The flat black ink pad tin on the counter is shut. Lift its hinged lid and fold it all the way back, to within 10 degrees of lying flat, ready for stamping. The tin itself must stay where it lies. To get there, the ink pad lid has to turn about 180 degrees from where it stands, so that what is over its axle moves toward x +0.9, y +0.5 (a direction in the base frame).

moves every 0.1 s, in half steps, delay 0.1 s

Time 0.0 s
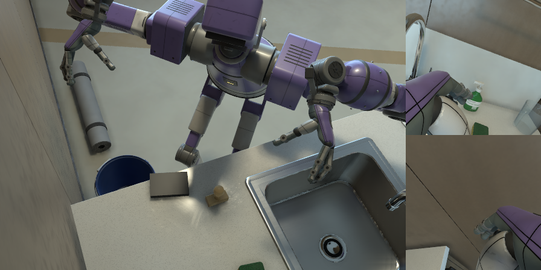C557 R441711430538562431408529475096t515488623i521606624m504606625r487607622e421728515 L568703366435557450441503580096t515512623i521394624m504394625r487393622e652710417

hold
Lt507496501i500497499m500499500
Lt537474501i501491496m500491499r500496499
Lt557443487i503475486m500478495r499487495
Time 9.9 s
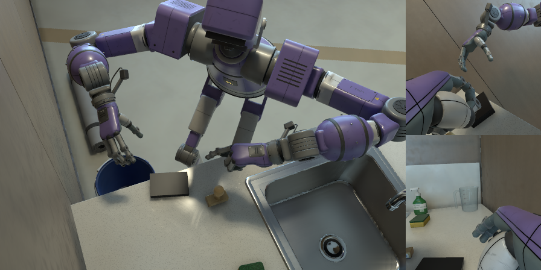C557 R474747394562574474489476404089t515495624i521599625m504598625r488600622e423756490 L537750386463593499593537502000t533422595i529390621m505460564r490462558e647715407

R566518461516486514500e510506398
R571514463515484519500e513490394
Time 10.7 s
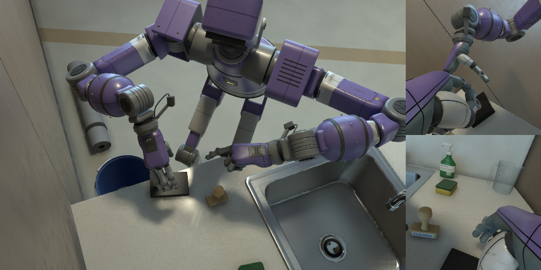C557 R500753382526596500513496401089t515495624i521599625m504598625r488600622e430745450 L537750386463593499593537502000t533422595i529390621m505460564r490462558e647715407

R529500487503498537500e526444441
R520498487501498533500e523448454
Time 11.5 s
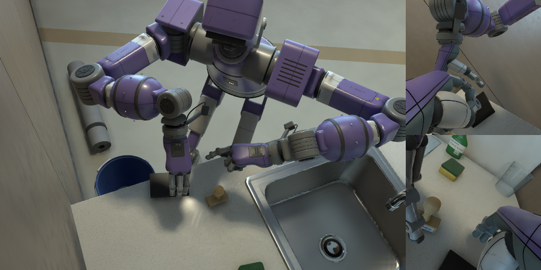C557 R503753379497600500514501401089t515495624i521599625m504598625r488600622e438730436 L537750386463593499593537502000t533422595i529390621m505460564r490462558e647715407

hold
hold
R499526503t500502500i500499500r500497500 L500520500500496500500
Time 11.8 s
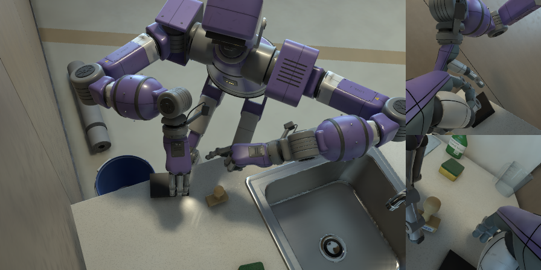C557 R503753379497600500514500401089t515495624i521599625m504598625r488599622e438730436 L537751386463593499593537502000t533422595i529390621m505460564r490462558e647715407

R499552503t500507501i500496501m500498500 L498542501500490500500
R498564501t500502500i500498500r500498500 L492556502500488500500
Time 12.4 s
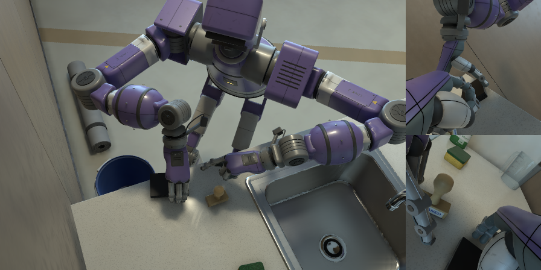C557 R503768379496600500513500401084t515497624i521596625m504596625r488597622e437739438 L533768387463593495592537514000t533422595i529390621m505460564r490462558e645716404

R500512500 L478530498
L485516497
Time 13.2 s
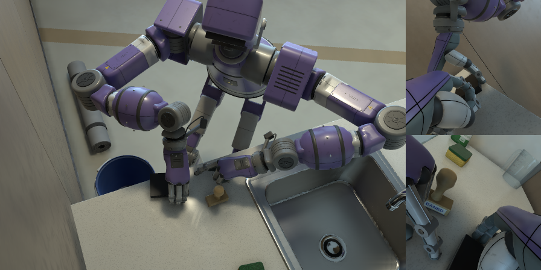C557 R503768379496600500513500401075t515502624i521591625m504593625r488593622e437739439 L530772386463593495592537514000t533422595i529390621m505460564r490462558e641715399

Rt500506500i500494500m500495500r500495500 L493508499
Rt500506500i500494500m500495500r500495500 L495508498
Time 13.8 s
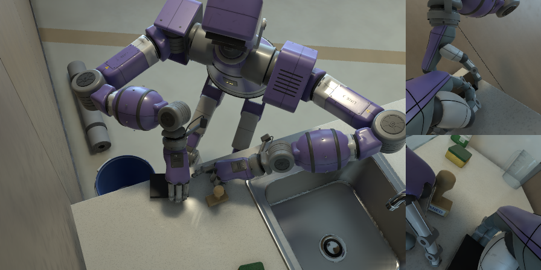C557 R503767379496600500513500401067t515505624i521588625m504587626r488586622e437739438 L528774386463593495592537514000t533422595i529390621m505460564r490462558e639716398

Rt503549489i499473497m500486498r500494500
Ri499472497
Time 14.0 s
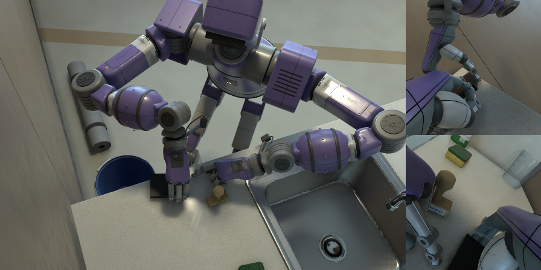C557 R503767379496600500513500401065t516507625i520588625m504587625r487586622e437739438 L529774386463593494592537514000t533422595i529390621m505460564r490462558e639716398

Rt503548488i500471496m501485497
Rr501493499
Rt502547487
L498500501
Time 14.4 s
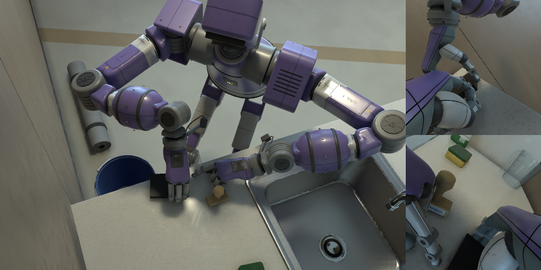C557 R503767379496600500513500401065t516507625i521588625m504587625r488586621e437739438 L529774386463593494592537514000t533422595i529390621m505460564r490462558e639716398

L492502497500496500500
L486502494500492500500
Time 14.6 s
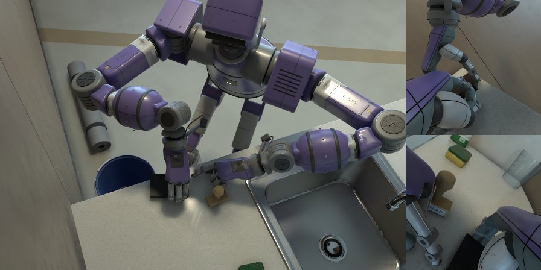C557 R503767379496600500513500401065t516507624i521588625m504587625r488586621e437739438 L528774386463593494592537515000t533422595i529390621m505460564r490462558e639717397

L484500495
L484498499
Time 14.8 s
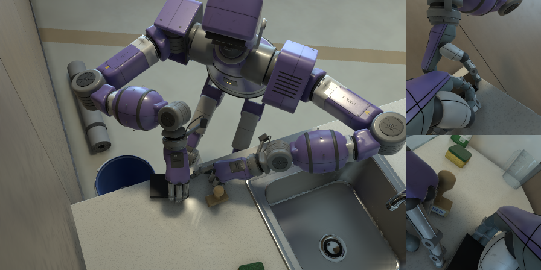C557 R503767379496600500513500401065t516507624i521588625m504587625r488586621e437739438 L527774385463593493591537518000t533422595i529390621m505460564r490462558e638718396

L489504501
L496510500i500499500
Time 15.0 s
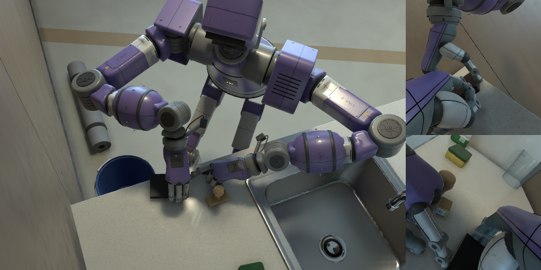C557 R503767379496600500513500401065t514507624i521587625m504587625r488586621e437739439 L525774385463593493591537518000t533422595i529393622m505460564r490462558e637718395

L499514498i500497500
L499518498i500499500
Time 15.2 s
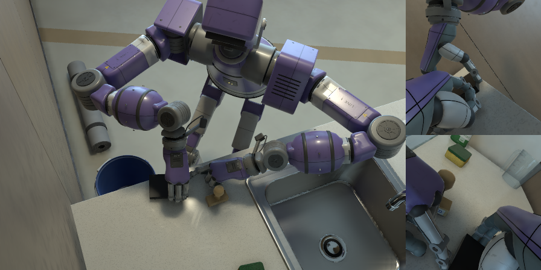C557 R503767379496600500513500401065t513507624i521587625m504587625r488587621e437739439 L525774385462592493591538517000t533422595i529391621m505460564r490462558e637719395

L502520499i500499500
L502522499
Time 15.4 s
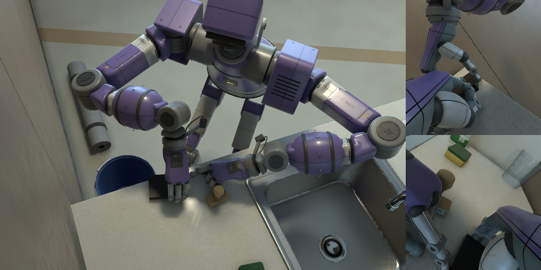C557 R503768379496600500513500401065t512507624i521587625m504587625r488587621e437739439 L525775385461592493590540517000t533422595i529387620m505460564r490462558e637720395

Rt507547488m500485498r500492500
Li500505502
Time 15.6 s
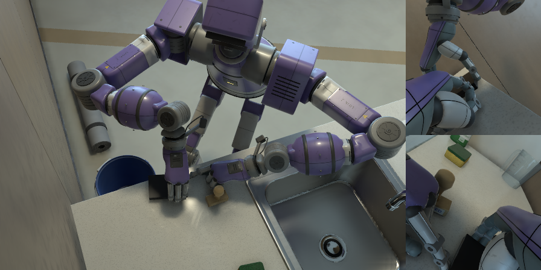C557 R503767379496600500513500401065t512507624i521587625m504587625r488587621e437739439 L525776385460591493590540517000t533422595i529385620m505460564r490462558e638721396

Li500506502
Lt499500500i500507503
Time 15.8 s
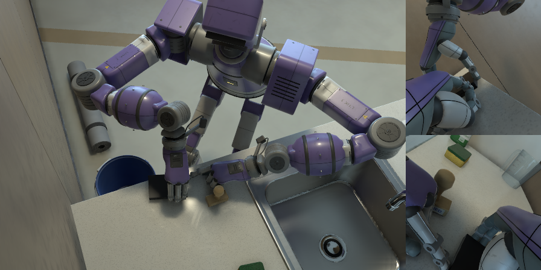C557 R503767379496600500513500401065t512507624i521587625m504587625r487587621e437739439 L525776385460591493590541517000t533422595i529385619m505460564r490462558e638721396

Rt508547488 Li500508503
R504498500504500500500
R504496500507500501500 L497512499
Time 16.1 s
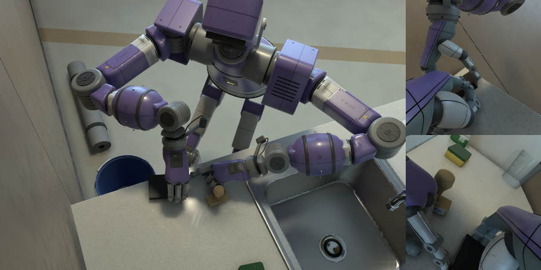C557 R503767379496600501513501401065t513507624i521587625m504587625r487587621e437739438 L525776385460591493590541517000t532422595i529385620m505460564r490462558e638722396

R505496497509500500500 Li499509503
R504496498511500499500t509548488 Li499510504
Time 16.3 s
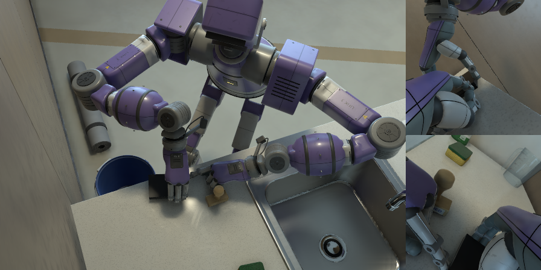C557 R503767379495600503513504401065t512507624i521587625m504587625r487587621e438738438 L525776385460591493590541517000t532422595i530385619m505460564r490462558e638722396

R504496498513500500500 Li499511504
R505496497513500500500e512482485 Li499512504
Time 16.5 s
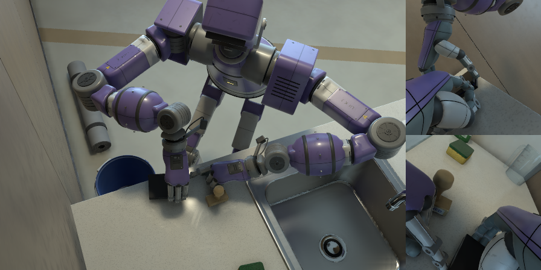C557 R503767379495600508514508401065t514507624i521587625m504587625r487587621e438737436 L525776385460591493590541517000t532422595i530386620m505460564r490462558e638721396

R505496497509500500500 Li498513504
R504498500
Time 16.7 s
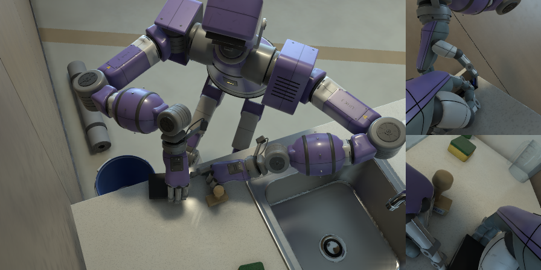C557 R503766379495599511514512402065t514507624i521587625m504587625r487587621e439735435 L525776385460591493590541517000t532422595i530386620m505460564r490462558e638721396

hold
Li498513504
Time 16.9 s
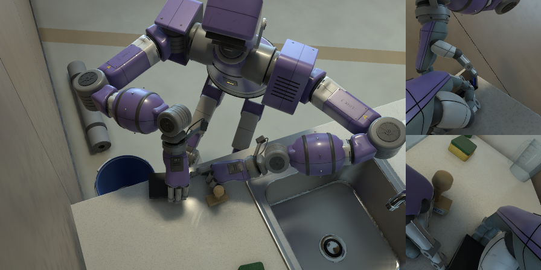C557 R503766379495599512514512402065t514507624i521587625m504587625r487587621e439735435 L525776385460591493590541517000t532422595i529387619m505460564r490462558e638721396

R504500500502502499500 L502512499500498491500i498513505
R504498498511502499500 L507506501
R504494495522500500500 L514498502i498514505
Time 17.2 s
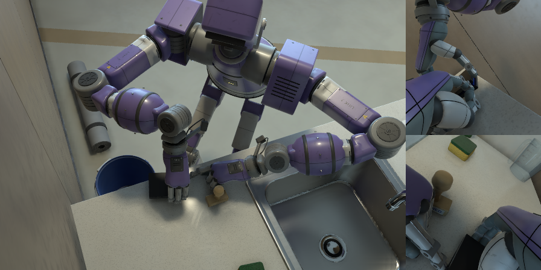C557 R503766379495599515513515402065t516507624i521587625m504587625r487586622e440735435 L526776385460592493590540518000t532422595i529389621m505460564r490462558e639721396

R504492491527500500500 L513492500498500501500
R503492492525500500500 L510488497497500511500i499507502
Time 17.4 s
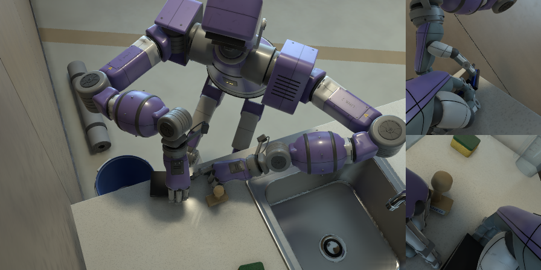C557 R503765378495596527514527405065t520507625i521587625m504586626r487584622e443733432 L527775385459591492589542518000t532422595i528398624m505460564r490462558e640721398

R502494495522500502500t500548487r500494500 L498494496497500515500i500505501
R500496496514500502500 L487500496497500515500i501494498
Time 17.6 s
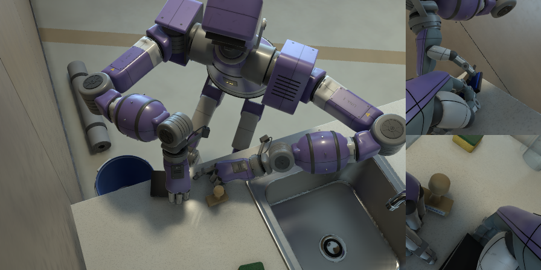C557 R503764378495594532514533407065t520507625i521587625m504586626r487584622e445732430 L527774385455589491587546517000t532422595i527400624m505460564r490462558e642723399

R498498496507500501500 L482506496498500513500i501491497
L485506497498500510500i501491497
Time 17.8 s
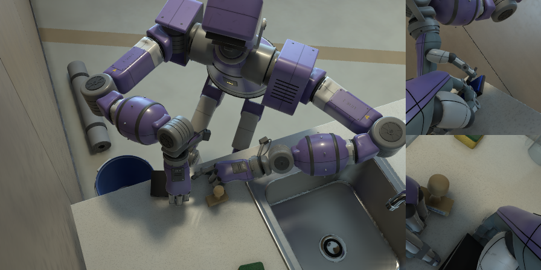C557 R503764378494593535514536408065t519507624i521587625m504586626r487584622e446732429 L525774384451587490585550517000t532422595i528394623m505460564r490462558e641726399

Rt499548488 L490504498499500507500
hold
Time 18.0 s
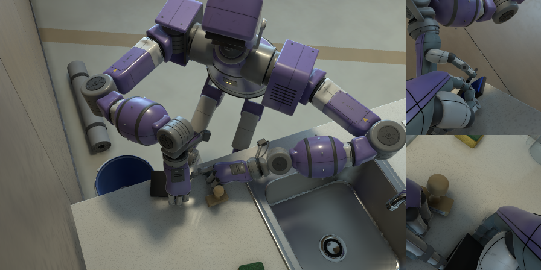C557 R503764378494593535514536408065t519507625i521587625m504586626r487585622e446732429 L524775384448585490583553517000t532422595i529390621m505460564r490462558e641729398

Rt498548488
R500500500
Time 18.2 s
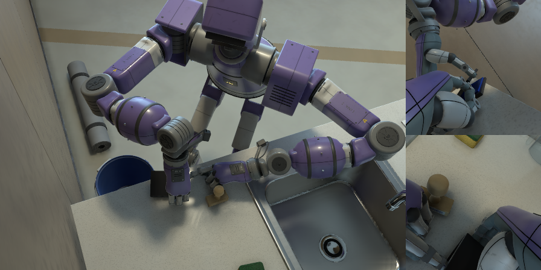C557 R503764378494593535514536408065t518507624i521587625m504586626r487585622e446732429 L524775384448585490583553517000t532422595i529390621m505460564r490462558e641729398

Rt499537493i500478498m500490498r501495499
R500494500486500498500t500513500i500493500m500496500r500498500
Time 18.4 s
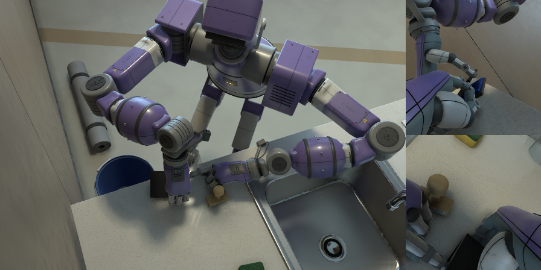C557 R503764378494593535514536408065t517506624i521587625m504587626r487585622e446732429 L524775384448585490583553517000t532422595i529390621m505460564r490462558e641729398

R498488501474502498500t502500500i500501500m500501500r499500500
R497484504467502497500t502499500r500501500 L498498501e496494497
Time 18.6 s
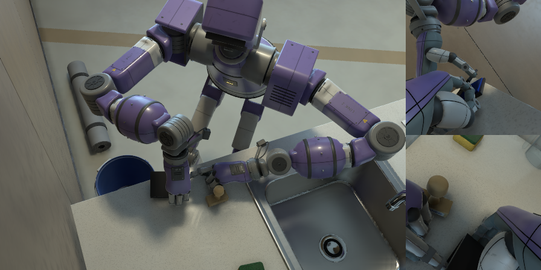C557 R503763378495596526513527405068t517504624i521588625m504587626r487585622e444732431 L524775384448585490583553517000t532422595i529390621m505460564r490462558e641729398

R499484503466500495500t501499500i500502500m500502500r500502500 L497496499e495490496
R499486503466500495500t500499500i500502500m500502500r500503500 L499492498e496488497
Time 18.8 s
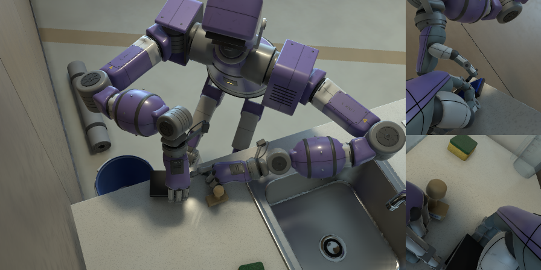C557 R503761377497599514513514402070t518503624i521589625m504588626r487586622e441733434 L523774384448585490583553516000t532422595i529390621m505460564r490462558e640728398

R497490504467500497500t500496499i500505500m500505500r500506500 L501490497
R495490503465500498500t498491499i500510500m500510500r500510500 L501488497
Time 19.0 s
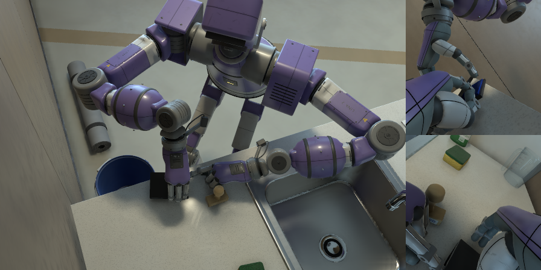C557 R503760377498600502513502401074t518502624i521592625m504590626r487589622e438734437 L523773384448585490583553517000t532422595i529390621m505460564r490462558e640727398

R495492503467500497500t498493500i500508500 L500490496
R492494502466500495500t498497500i500503500m500503499r501504500 L500490496
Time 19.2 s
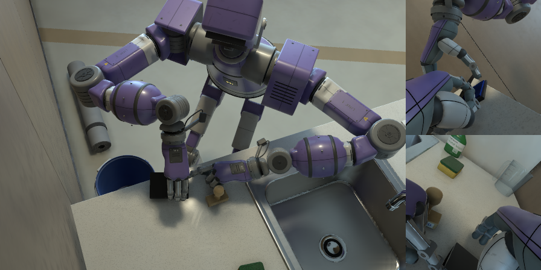C557 R502759377499599486513486402088t516495624i521599625m504598626r487597622e435736440 L523772383448585490583553517000t532422595i529390621m505460564r490462558e640726398

R491496500466500495500t498501500i500498500m500499499 L500492496
R489500501467500497500t499502500i500497500m500498500
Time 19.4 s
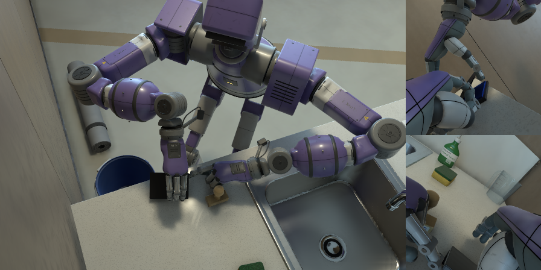C557 R501758377500597477513477404086t516496624i521598625m504597625r488597622e433739444 L524771383448585490583553517000t532422595i529390621m505460564r490462558e640725398

R488500499467500497500
R493494495469500496500i500499500e484524533
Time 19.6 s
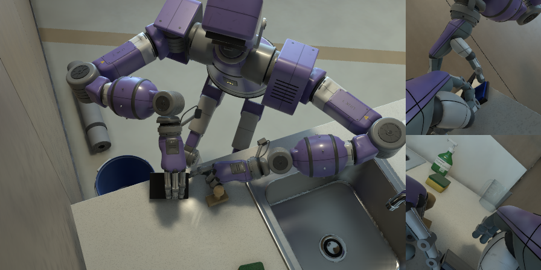C557 R500758376501594465513465407084t515497624i521596625m504596625r488597622e431742448 L523771383448585490583553517000t532422595i529390621m505460564r490462558e640725398

R497486490471500497500e491514521
R501480484478500498500
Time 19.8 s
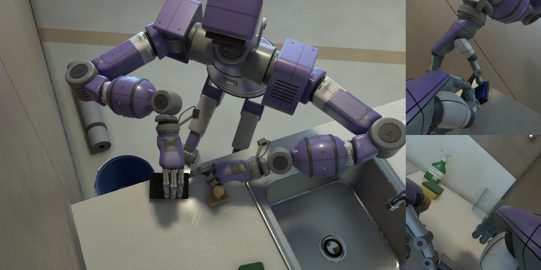C557 R500757375503589455512455411084t515497624i521596625m504596625r488597622e429744450 L523771383448585490583553517000t532422595i529390621m505460564r490462558e640725398

R500480482487500498500
R500486487
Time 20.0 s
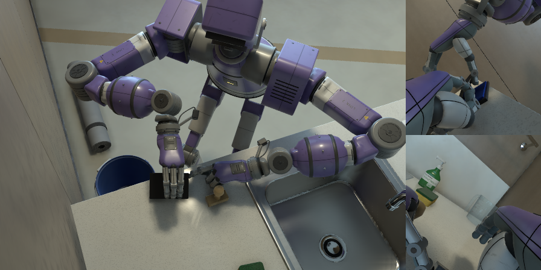C557 R500754373503587451512451414084t515497624i521596625m504596625r488597622e429744450 L523771383448585490583553517000t532422595i529390621m505460564r490462558e640725398

hold
hold
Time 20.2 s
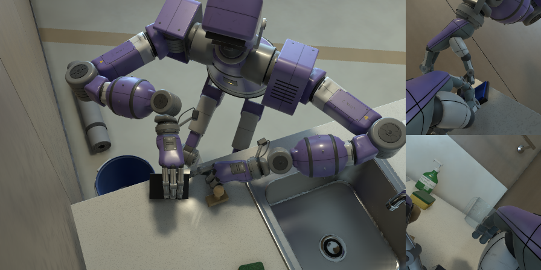C557 R500754372504587450512450414084t515497624i521596625m504596625r488597622e430744450 L523771383448585490583553517000t532422595i529390621m505460564r490462558e640725398

R500500500
R500500500500502500500t500505501i500497500m500497500r500498500 L503498501
R500500496507512501500t500511501i500491500m500492500r500493500 L515490503
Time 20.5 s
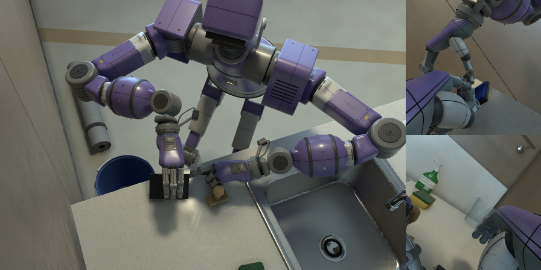C557 R500754372504587450512450414084t515497624i521596625m504596625r488597622e430744450 L524771383448585490583553517000t532422595i529390621m505460564r490462558e641724398

R501500493517522502500t500513500i500488500m500488500r500489500 L527480504
R503500492517522502500t500505500i500497500m500499500r500493500 L530472505
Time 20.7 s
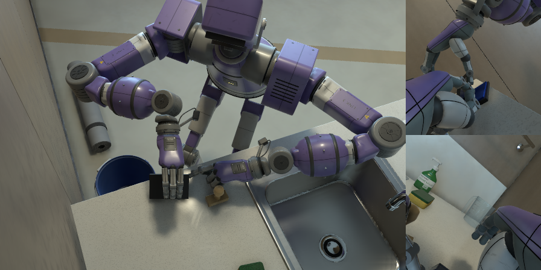C557 R500754372501588453507453412070t515504625i521590625m504590625r488592622e432743446 L525770383448585490583553517000t532422595i529390621m505460564r490462558e643722401

R501500493513518500500t501519498i500490500m500495499r500494500 L524468503
R499500494511516499500t500502500i500497500m500496500r500497500 L519466506
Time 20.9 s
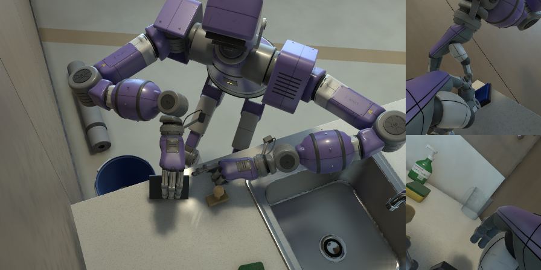C557 R500754371497591459500459409063t515509625i521586625m504588625r488587622e435741442 L529767384448585490583553517000t532422595i529390621m505460564r490462558e645719404

R501498493512514501500t500512499i500491500m500494500r500497500 L518466504
R502500495512514501500t499493500i500502500m500499500 L523466501500502500500
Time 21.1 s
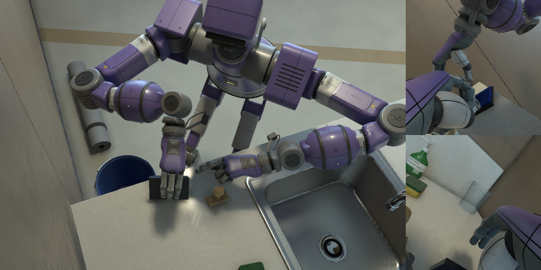C557 R500754370495593462495462408051t516516624i521581625m504583625r488584622e437740439 L531763384448585490583553517000t532422595i529390621m505460564r490462558e646714406

R502500495509512500500 L526468498
R500498496508512498500 L529468496e485398537
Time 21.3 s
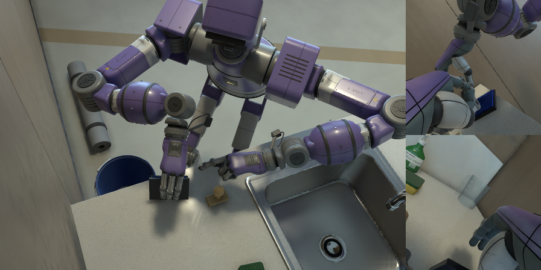C557 R500754370493594467491466406051t515515624i521581626m504583625r488584622e439740437 L533760384448585490583553516000t532422595i529390621m505460564r490462558e646705410

R499498494508512498500 L529468496499498498500e478396541
R501500493511514499500 L536466495e470392550
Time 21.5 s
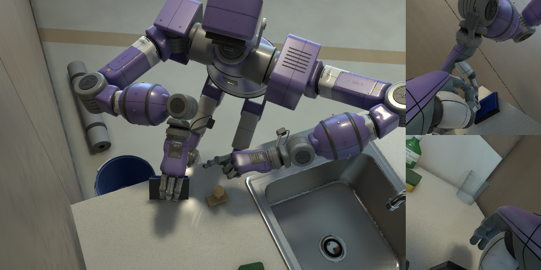C557 R500754370493595470486469406057t515511624i521583625m504583625r488583622e440739435 L536756384448585490583553516000t532422595i529390621m505460564r490462558e644694414

R502502490515520499500 L558462495
R502500487519526497500e533478467 L582456493
